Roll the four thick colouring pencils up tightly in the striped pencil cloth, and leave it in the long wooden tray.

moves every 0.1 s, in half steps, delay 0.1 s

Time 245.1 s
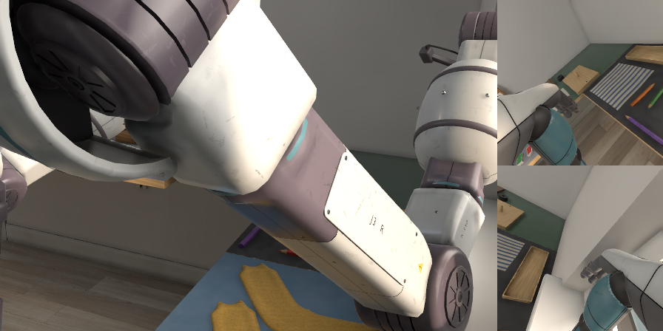C520 R610577492500600499562501579119t521486652i530630654m506630655e553590392 L474601571500600499438500421119t521513652i530370654m506370654e379598487

hold
B500501500
B499504500
B497509499
B495513498
B494518498
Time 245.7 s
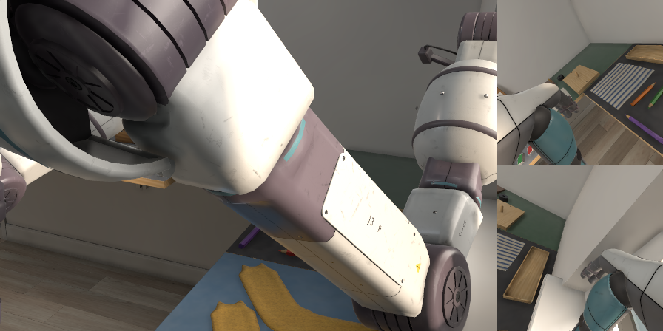C520 R609578492500600499562501579119t521486652i530630654m506630655e551590392 L473601571500600500438500421119t521513652i530370654m506370654e378598487

B492522498
B491525498
B490528497
B490531497
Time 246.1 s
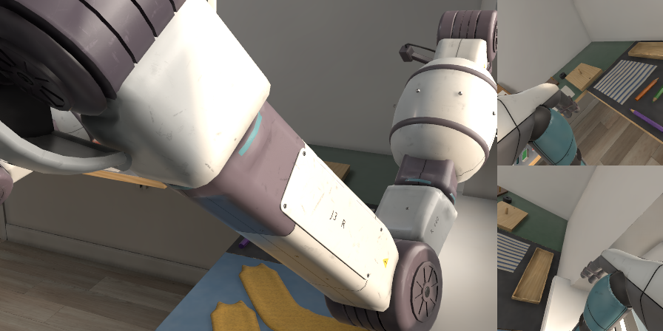C520 R601577494500600499562501578119t521486652i530630654m506630655e543590395 L465601574500600499438500422119t521513652i530370654m506370654e370598491

B489534497
B488536497
B487538496
B487539496
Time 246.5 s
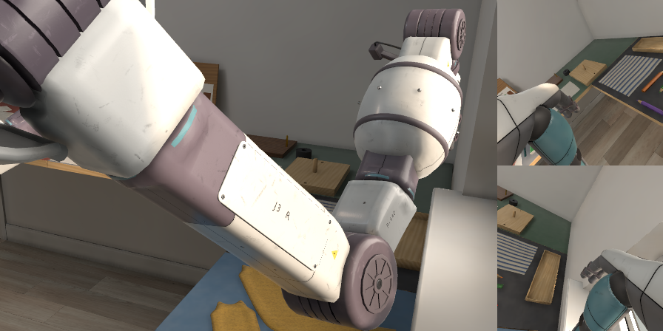C520 R590577497500600499563501578119t521486652i530630654m506630655e529590399 L455601578500600500437500422119t521513652i530370654m506370654e357598496

B486539496
B486539496
B487538496
B487538496
